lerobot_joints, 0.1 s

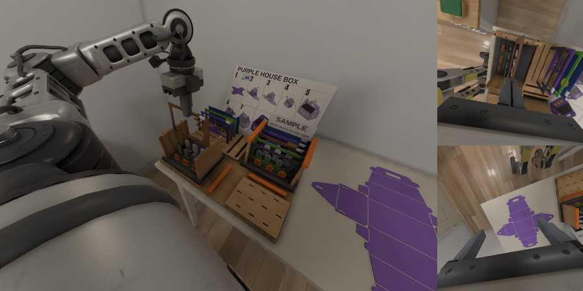R joints -8 131 35 99 -45 102 -150, 342 -316 426, 0 0 -100, 0 100 0, 110. L joints 90 87 -74 115 -81 107 126, 324 400 232, -7 -1 -100, 99 12 -7, 2. Torso joints 427. Base. Head 43 45. Camera 100 55 483, 52 48 -71, 68 -73 0
{"right_j1.pos": -7.6, "right_j2.pos": 130.6, "right_j3.pos": 34.6, "right_j4.pos": 98.8, "right_j5.pos": -45.3, "right_j6.pos": 102.5, "right_j7.pos": -150.4, "right_grip.pos": 100, "left_j1.pos": 89.5, "left_j2.pos": 87.2, "left_j3.pos": -73.6, "left_j4.pos": 115.0, "left_j5.pos": -80.7, "left_j6.pos": 107.4, "left_j7.pos": 126.4, "left_grip.pos": 2, "t1.pos": 427.2, "forward.pos": 0.0, "left.pos": 0.0, "turn_left.pos": 0.0, "pan.pos": 43.1, "tilt.pos": 44.9}

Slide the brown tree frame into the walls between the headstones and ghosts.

{"right_j1.pos": -7.6, "right_j2.pos": 130.7, "right_j3.pos": 34.6, "right_j4.pos": 98.7, "right_j5.pos": -45.3, "right_j6.pos": 102.5, "right_j7.pos": -150.5, "right_grip.pos": 100, "left_j1.pos": 88.1, "left_j2.pos": 90.5, "left_j3.pos": -74.4, "left_j4.pos": 119.1, "left_j5.pos": -82.7, "left_j6.pos": 102.7, "left_j7.pos": 126.5, "left_grip.pos": 0, "t1.pos": 427.1, "forward.pos": 0.0, "left.pos": 0.0, "turn_left.pos": 0.0, "pan.pos": 43.0, "tilt.pos": 44.9}
